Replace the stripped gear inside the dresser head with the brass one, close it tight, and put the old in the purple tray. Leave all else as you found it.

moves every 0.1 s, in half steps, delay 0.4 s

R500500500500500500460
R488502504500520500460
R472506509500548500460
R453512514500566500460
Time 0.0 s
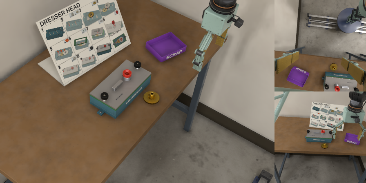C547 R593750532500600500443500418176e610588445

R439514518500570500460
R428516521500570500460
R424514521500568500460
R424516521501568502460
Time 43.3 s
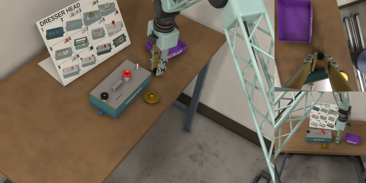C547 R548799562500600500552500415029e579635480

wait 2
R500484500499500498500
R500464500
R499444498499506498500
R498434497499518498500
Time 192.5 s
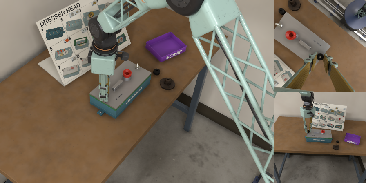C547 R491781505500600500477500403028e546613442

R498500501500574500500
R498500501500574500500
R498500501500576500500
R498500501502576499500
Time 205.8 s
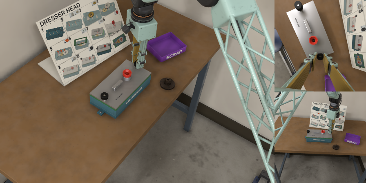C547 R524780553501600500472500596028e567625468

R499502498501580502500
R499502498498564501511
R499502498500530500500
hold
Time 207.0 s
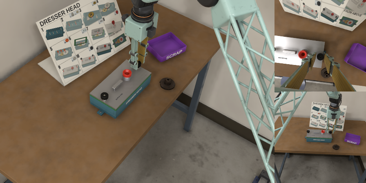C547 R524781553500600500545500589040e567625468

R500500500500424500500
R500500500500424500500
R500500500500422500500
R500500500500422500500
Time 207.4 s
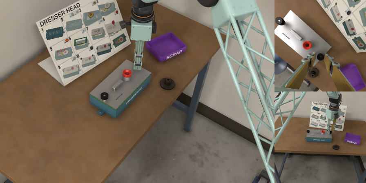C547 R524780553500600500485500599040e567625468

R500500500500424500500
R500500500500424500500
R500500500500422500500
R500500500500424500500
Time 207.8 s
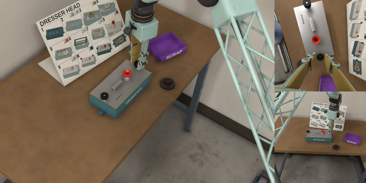C547 R524781553500600500432500573040e567625468

R500500500500424500500
R500500500500424500500
R500500500500422500500
R501500502500422500500
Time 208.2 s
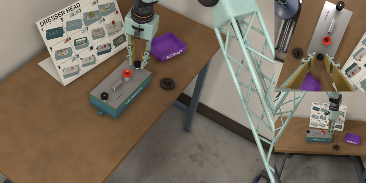C547 R524780553500600500402500521040e567625468

R501500502500424500500
R500500500500424500500
R499500498502424499500
R500500500502422499500
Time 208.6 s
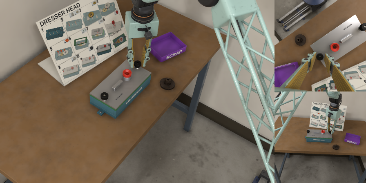C547 R524780553500600500408500462040e567625469

R500500500500422500500
R500500500500424500500
R500500500500424500500
R500500500500422500500
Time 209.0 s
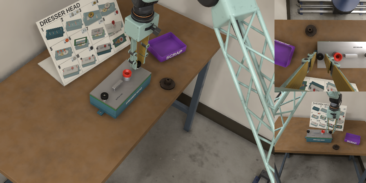C547 R524780553500600500445500416040e567625468

R500500500500424500500
R502500499500424500500
R500500500500422500500
R500500500500422500500
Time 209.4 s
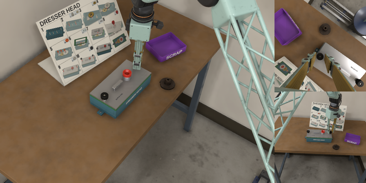C547 R524780553500600500503500400040e567625468

R500500500500424500500
R500500500500424500500
R500500500500424500500
R500500500500424500500
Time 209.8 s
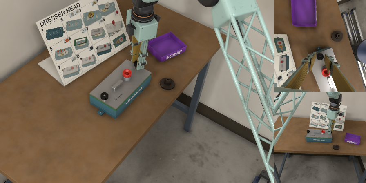C547 R524780553500600500559500419040e567625468

R500500500500422500500
R500500500500428500500
R500500500500458500500
R500500500500486500500
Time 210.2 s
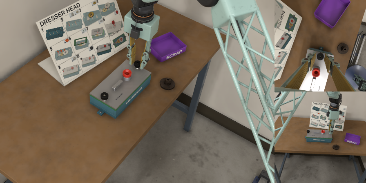C547 R524780553500600500594500467040e567625468

hold
hold
R500500500500502500478
hold
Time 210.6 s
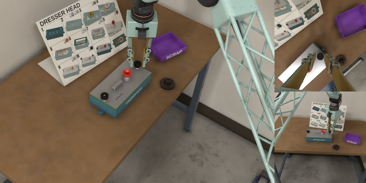C547 R524780553500600500600500509040e567625469

hold
hold
R500500500500506500500
R500500500500534500500
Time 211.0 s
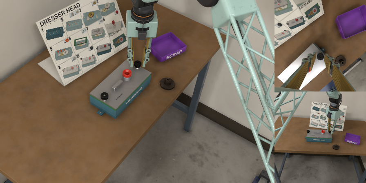C547 R524780553500600500600500508029e567625469

R500500500500562500500
R500500500500574500500
R500500500500578500500
R500500500500578500500
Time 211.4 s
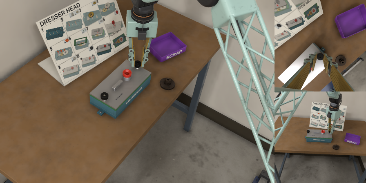C547 R524780553500600500600500497028e567625469

R500500500500576500500
R500500500500578500500
R500500500500578500500
R500500500500576500500
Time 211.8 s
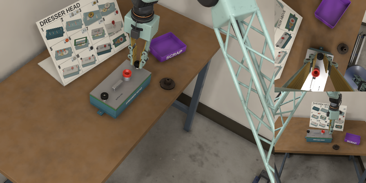C547 R524780553500600500581500441028e567625469

R502500499500576500500
R502500499500578500500
R502500499500578500500
R502500499500576500500
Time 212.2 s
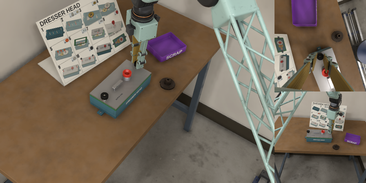C547 R524781553500600500533500406028e567625469

R502500499500576500500
R502500499500578500500
R502500499500578500500
R502500499500576500500
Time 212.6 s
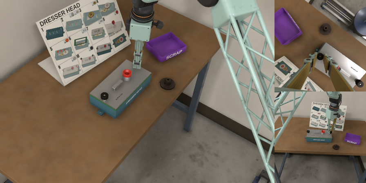C547 R524781553500600500474500403028e567625469

R500500497500576500500
R500500497500578500500
R500500497500578500500
R500500497500576500500
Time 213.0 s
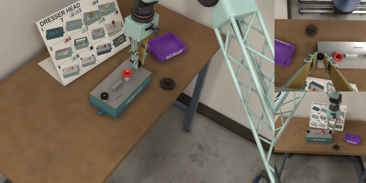C547 R524781553500600500424500435028e567625468

R500500497498576501500
R500500497498578501500
R500500497500578500500
R500500497500576500500
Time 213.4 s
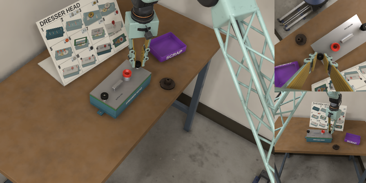C547 R524781553500600500400500490028e567625468

R499500498498576501500
R499500498498578501500
R499500498500578500500
R499500498500576500500
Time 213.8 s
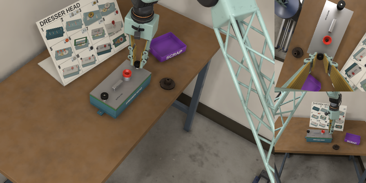C547 R524781553500600500413500548028e567625468

R499500498501576502500
R499500498501578502500
R499500498498578501500
R499500498500576500500
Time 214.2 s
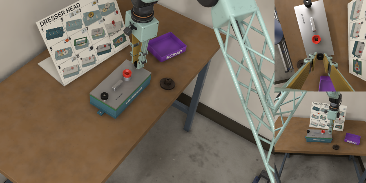C547 R524781553500600500455500590028e567626469

R499500498501576502500
R499500498500578503500
R499500498500578500511
R497500500500556500500
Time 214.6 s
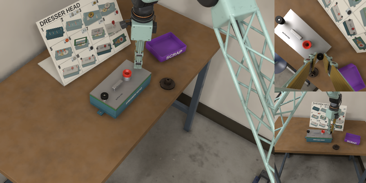C547 R524781553501600500514500599028e567625468

hold
R501500502500504500500
hold
R500500500500478500500
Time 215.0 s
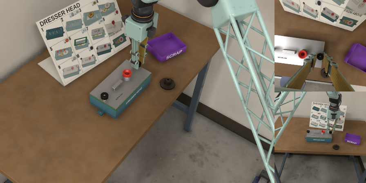C547 R524781553500600500563500577039e567625468

R500500500500446500500
R500500500500426500500
R500500500498422501500
R500500500498424501500
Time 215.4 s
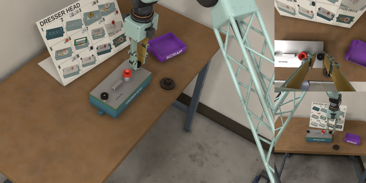C547 R524781553500600500560500580040e567625468

R500500500500422500500
R500500500500422500500
R500498500500424500500
R500500500500424500500
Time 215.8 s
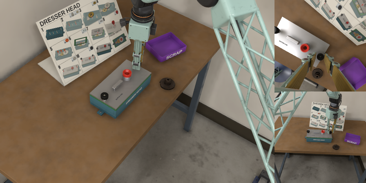C547 R524781553500600500505500600040e567626469

R500500500500422500500
R500500500500422500500
R500500500500424500500
R500500500500424500500
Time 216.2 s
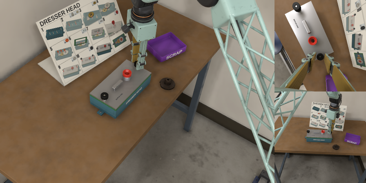C547 R524781553500600500447500585040e567625469

R500500500500424500500
R500500500500422500500
R500500500500424500500
R500500500500424500500
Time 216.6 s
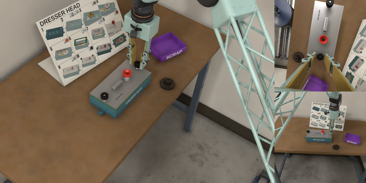C547 R524781553500600500408500540040e567625469

R500500500500424500500
R500500500500424500500
R500500500500422500500
R500500500500422500500
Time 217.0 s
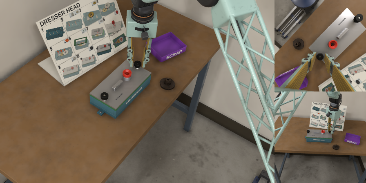C547 R524781553500600500402500481040e567625469

R500500500500424500500
R500500500500424500500
R500500500500424500500
R500500500500422500500
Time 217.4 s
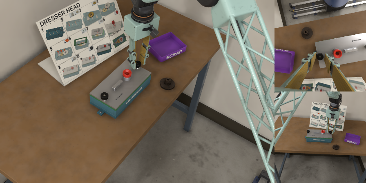C547 R524781553500600500430500428040e567625469

R500500500500422500500
R500500500500424500500
R500500500500424500500
R500502500500422500500
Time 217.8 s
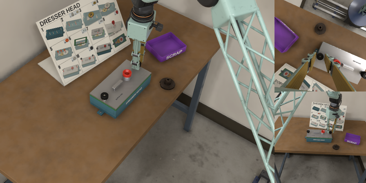C547 R524781553500600500483500401040e567625469

R502500499500424500500
R500500500500424500500
R500500500501422502500
R500500500500424500500
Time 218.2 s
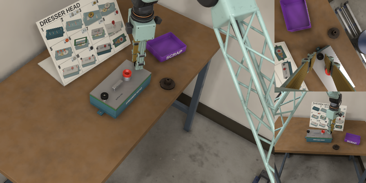C547 R524781553500600500542500409040e567626469

R500498500500424500500
R500500500500424500500
R503502500500424500500
R500500500500432500500
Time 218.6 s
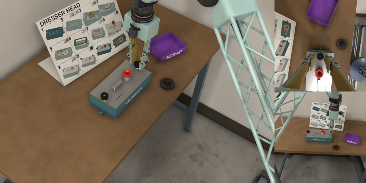C547 R524781553500600500586500449040e567625469

R500500500500462500500
hold
R500500500
hold
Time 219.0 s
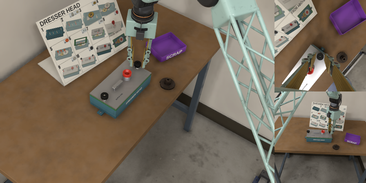C547 R524781553500600500600500504040e567625469

R500500500500500500478
hold
hold
hold
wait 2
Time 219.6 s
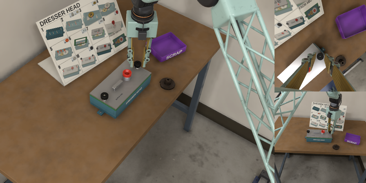C547 R524781553500600500600500509040e567625469

R500500500500510500500
R500500500500540500500
R500500500500568500500
R500500500500576500500
